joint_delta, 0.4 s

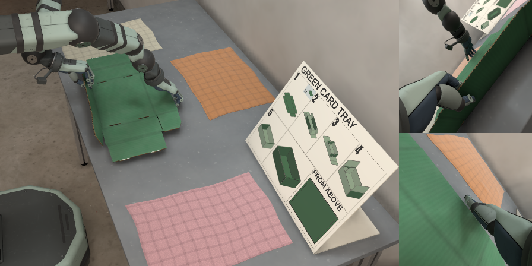R joints 89 -1 40 57 34 -1 -22, 598 -61 9, -21 -1 -98, 98 5 -21, 0, tips 54 80 67, 20 68 88, 4 70 93, -11 66 89. L joints 69 22 60 123 66 95 0, 380 66 41, 35 -8 -93, -93 13 -36, 0, tips 12 -32 104, 17 -41 105, 5 -41 106, -11 -39 102. Torso joints 795. Base. Camera 317 -1219 982, 25 69 -68, 95 -32 2

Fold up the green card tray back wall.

R502502501508501505503500t500501501i500500500m500500501r500500501 L501499498499500499503500t499490496i499507497m499502499r500502499
